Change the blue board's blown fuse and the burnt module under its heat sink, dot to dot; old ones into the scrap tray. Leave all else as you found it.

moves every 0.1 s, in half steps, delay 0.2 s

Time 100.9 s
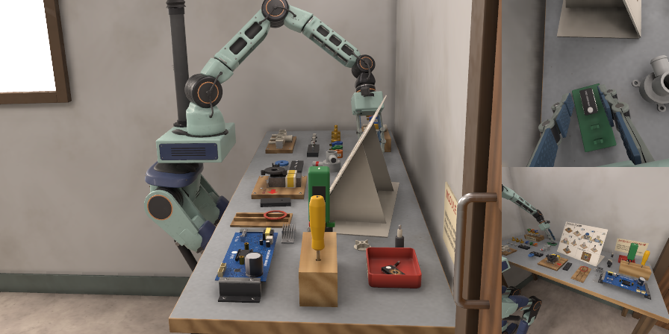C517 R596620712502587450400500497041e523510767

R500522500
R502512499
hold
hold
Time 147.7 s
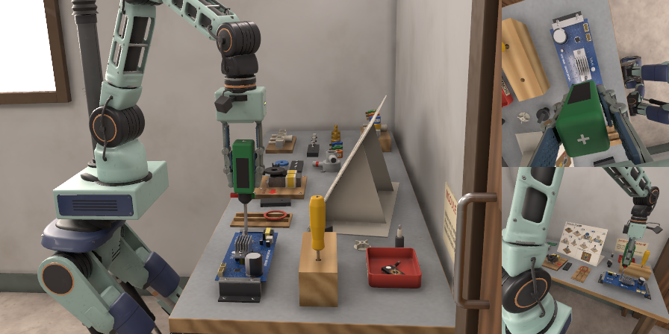C517 R495586543500600500401500515041e442487606

R502514499
hold
R500514500
R500514500
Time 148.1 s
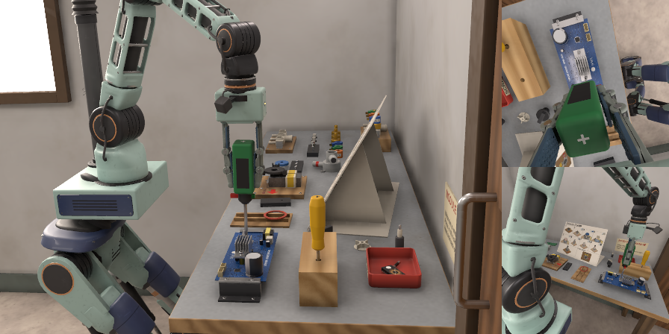C517 R495586543500600500401500515041e442487606

hold
hold
R500514500
R500516500
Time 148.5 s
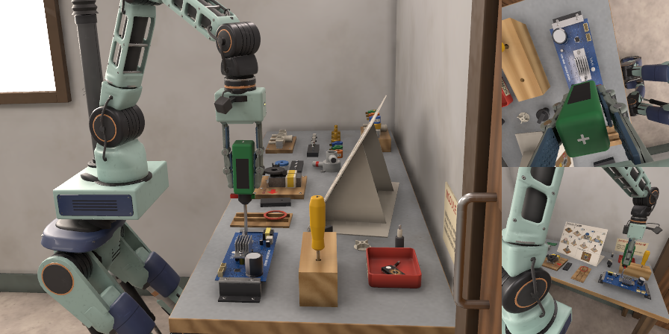C517 R495586543500600500401500515041e442487606

hold
hold
hold
hold
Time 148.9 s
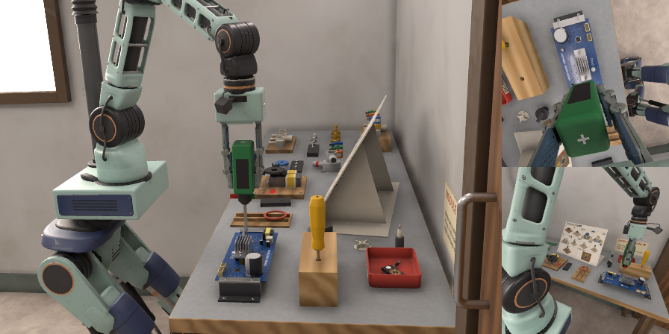C517 R495586543500600501401500513041e442487606

hold
R502512499500500500500
R502510499500494500500
R500506500500492500500
R500500500499494498500
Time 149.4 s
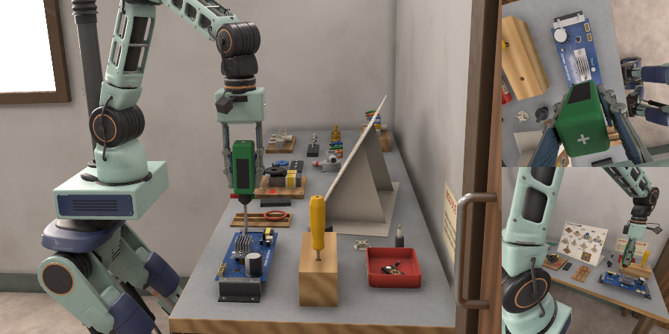C517 R495586543500600500401500513041e442487606

R500492500499496498500
R500480500
R500468500
R500464496
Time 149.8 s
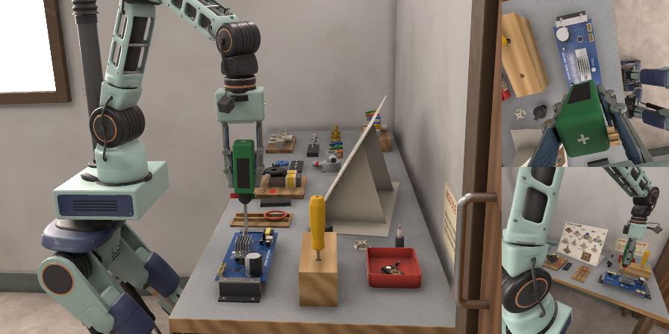C517 R495586543500600500400500509041e441487606

R498468479500502500500
R493476461500506500500
R492488446500508500500
R492498441500506500500
